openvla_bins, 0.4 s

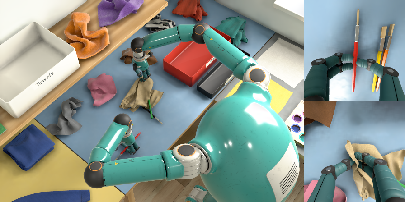R -51 -121 2016, 5 59 81, 75 51 -42, 0, tips 0 -5 143, 12 6 145, -12 6 145. L -112 218 1812, 4 56 83, -78 -50 37, 5, tips 0 13 129, 12 -10 130, -12 -10 130. Base. Camera 1614, -4 -57 -82

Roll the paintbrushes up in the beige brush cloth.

128 128 128 128 128 128 0 128 128 128 128 128 128 128 128 128 128 131 133 128 128 129 0 128 128 128 128 128 128 128 128 128 128 128 128
